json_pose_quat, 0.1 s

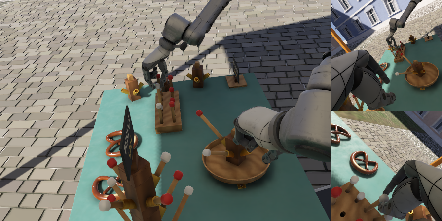R 652 -461 151, 0 0 -100, 100 0 0, 7, tips 16 33 135, 17 64 136, 6 47 79, -11 43 71. L 579 206 322, -8 -28 -96, -27 93 -25, 12, tips 15 -31 134, 16 -71 136, 7 -47 80, -11 -44 71. Base. Camera 835 669 772, -15 -83 -54, -96 26 -13
{"right": {"position": [0.652, -0.461, 0.151], "rotation": [0.001, 0.707, 0.707, 0.001], "gripper": 0.007, "thumb": [0.016, 0.033, 0.135], "index": [0.017, 0.064, 0.136], "middle": [0.006, 0.047, 0.079], "ring": [-0.011, 0.043, 0.071]}, "left": {"position": [0.579, 0.206, 0.322], "rotation": [0.058, 0.129, -0.980, 0.137], "gripper": 0.012, "thumb": [0.015, -0.031, 0.134], "index": [0.016, -0.071, 0.136], "middle": [0.007, -0.047, 0.080], "ring": [-0.011, -0.044, 0.071]}, "base": [0.000, 0.000, 0.000]}

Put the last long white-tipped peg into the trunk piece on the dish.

{"right": {"position": [0.653, -0.461, 0.153], "gripper": 0.000, "thumb": [0.017, 0.048, 0.130], "index": [0.019, 0.050, 0.130], "middle": [0.006, 0.047, 0.076], "ring": [-0.011, 0.043, 0.068]}, "left": {"index": [0.016, -0.070, 0.136]}}
